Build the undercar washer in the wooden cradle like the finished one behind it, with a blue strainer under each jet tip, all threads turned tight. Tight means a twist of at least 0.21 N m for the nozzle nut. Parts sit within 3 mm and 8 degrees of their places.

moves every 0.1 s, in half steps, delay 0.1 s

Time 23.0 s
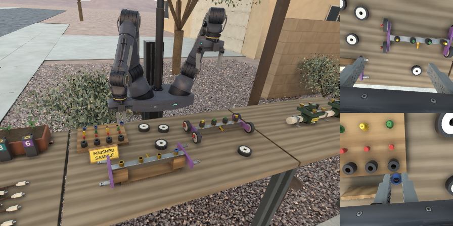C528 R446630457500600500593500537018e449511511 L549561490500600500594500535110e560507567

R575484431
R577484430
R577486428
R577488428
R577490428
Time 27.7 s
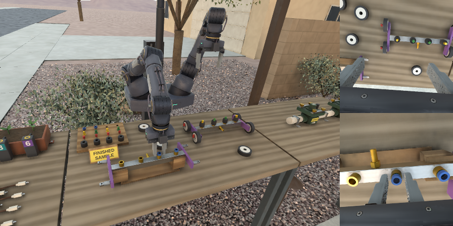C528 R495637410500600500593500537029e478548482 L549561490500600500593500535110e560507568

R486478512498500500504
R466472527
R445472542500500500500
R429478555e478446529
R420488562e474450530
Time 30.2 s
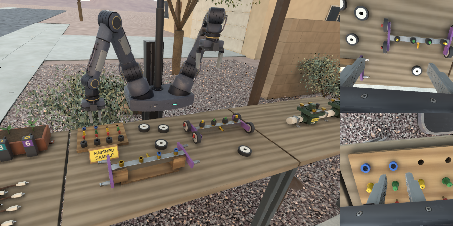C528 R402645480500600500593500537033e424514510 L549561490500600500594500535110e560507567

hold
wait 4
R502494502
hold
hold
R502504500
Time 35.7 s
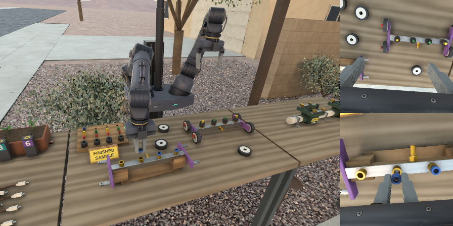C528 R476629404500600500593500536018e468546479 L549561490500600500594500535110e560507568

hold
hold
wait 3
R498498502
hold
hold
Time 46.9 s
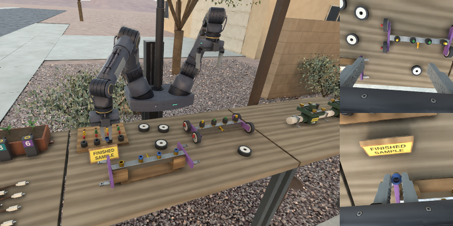C528 R439627417499600501593500536017e452531486 L549561490500600500593500535110e560507567

R563500430
R554504440
R544508451
R528506468
R518506481
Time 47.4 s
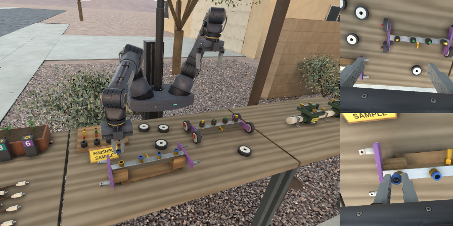C528 R455628399499600501593500536017e458548475 L549561490500600500594500535110e560507568

R509502493
hold
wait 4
R498496502
hold
hold
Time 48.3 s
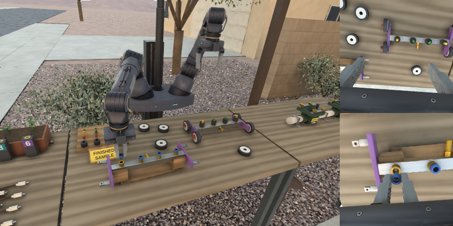C528 R458630396500600500593500536017e458552473 L549561490500600500594500535110e560507568

hold
R498498502
R498502500
R500506500
R500508502
R500508502
R500508502
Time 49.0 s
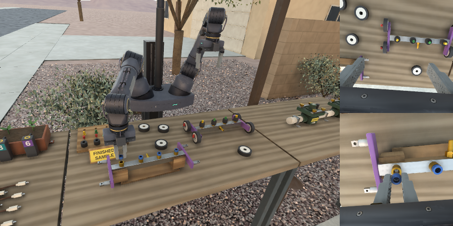C528 R457631396500600500593500536017e458553472 L549561490500600500594500535110e560507568

R500506502
R498506502
R498508502
R500508502
R500510502
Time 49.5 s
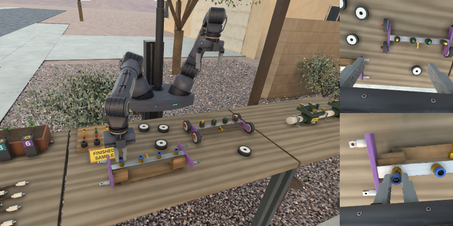C528 R457634396500600500593500536017e458554472 L549561490500600500594500535110e560507568

R500508502
R498506502
R498504502
hold
hold
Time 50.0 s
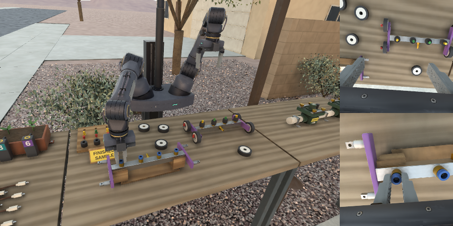C528 R457637396500600500593500536017e458556471 L549561490500600500594500535110e560507568

R500500502500500500511
hold
hold
hold
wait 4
R499490506
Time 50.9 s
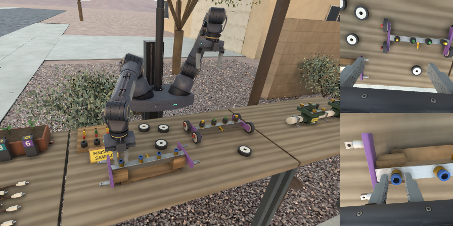C528 R457638395500600500593500536028e458556471 L549561490500600500594500535110e560507568

R497482508e509498505
R491474522
R482470541
R471472563498498500497
R463480580
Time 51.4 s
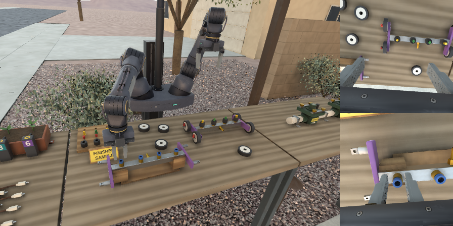C528 R455634400500600500593500536028e459548475 L549561490500600500594500535110e560507568

R460488589
R457494593
R455498593
R455502593e483460537
R457504593
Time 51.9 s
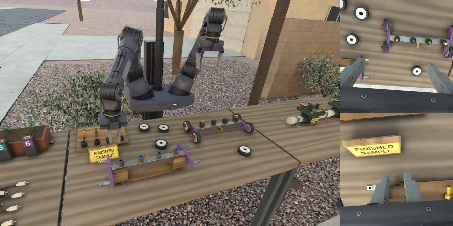C528 R444631423500600499593501537025e454528489 L549561490500600500594500535110e560507567

R458504591
R457506593
R458508591
R456512589
R456516591
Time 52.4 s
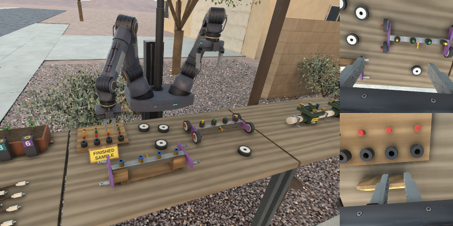C528 R432634448500600499593500537025e446517502 L549561490500600500594500535110e560507567

R460518587e475492512
R463520580
R469524567
R477526552
R485522535
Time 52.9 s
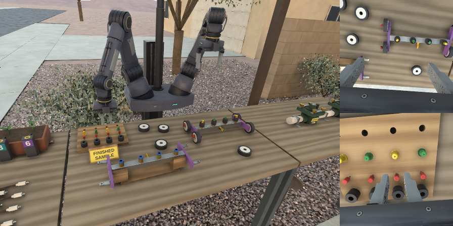C528 R421641470500600499593500537025e437513508 L549561490500600500593500535110e560507567

R491514522
R495506511
R499498504
R500496502
hold
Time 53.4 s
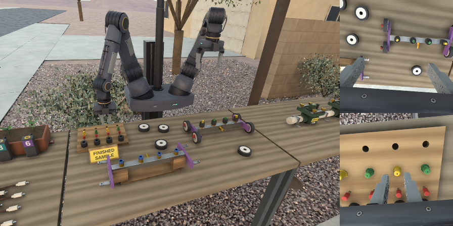C528 R419645475500600500593500537025e435514507 L549561490500600500594500535110e560507567

hold
R502500502
R502508502500502500500
R502518502
R502524500
R502522500
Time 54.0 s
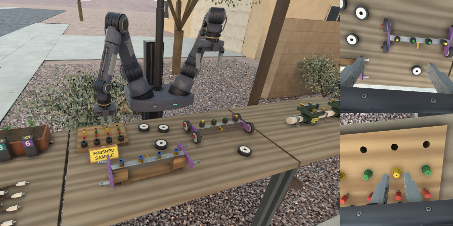C528 R419648475500600500593500536025e434516504 L549561490500600500594500535110e560507567

R500520502
R500512502500500500500
R500504502
hold
R500496502
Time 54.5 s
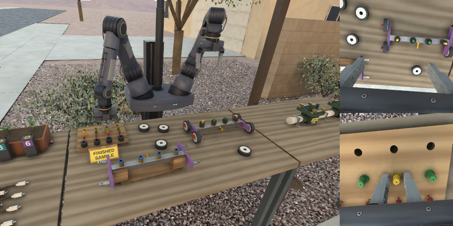C528 R419654475500600500593500536025e433519499 L549561490500600500594500535110e560507567

R500496502500500500493
hold
hold
R502494502500500500493
hold
R500496502500500500496
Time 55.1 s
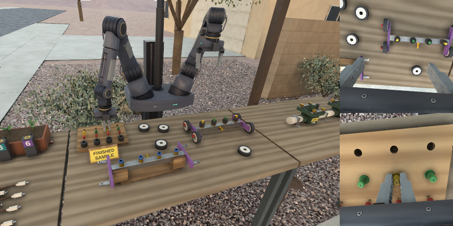C528 R419654475500600500593500536012e433519499 L549561490500600500594500535110e560507567

hold
R500494500500500500496
R500494500500500500504
R500486502
R502476502
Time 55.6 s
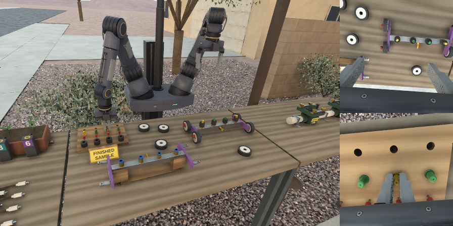C528 R419654475500600500593500536011e433519499 L549561490500600500594500535110e560507567

R510458497
R523442489
R543436476
R560438465
R573446457e556494508
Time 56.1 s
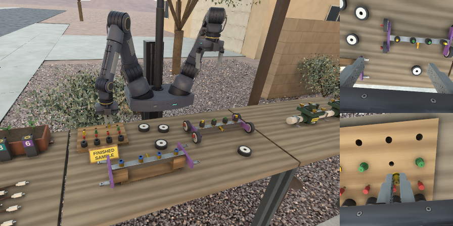C528 R424643472500600500593500536011e438513507 L549561490500600500593500535110e560507567

R582454452
R586464449
R588468449
R588472449
R589476447
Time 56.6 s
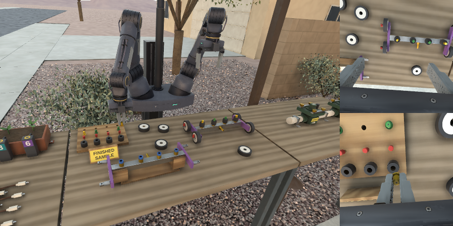C528 R446632459500600501593500536011e452512510 L549561490500600500594500535110e560507567

R588480449
R590480449
R587482447e561536471
R587484447
R587488447
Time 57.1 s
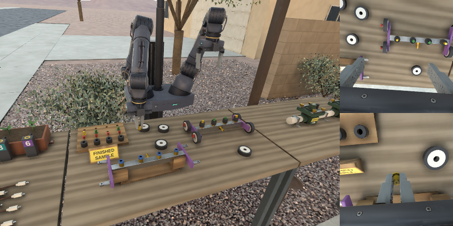C528 R471627443500600501593500536011e467518505 L549561490500600500594500535110e560507567

R587488447
R589490447
R587494447
R586498449
R580500452
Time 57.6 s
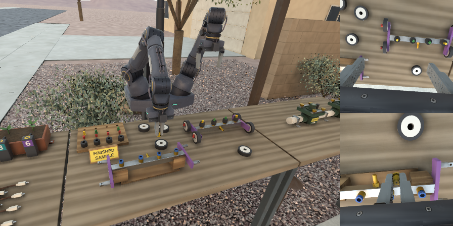C528 R495625428500600501593500536011e480530497 L549561490500600500593500535110e560507568

R567504460
R550506469
R533506479
R519504489
R508500497
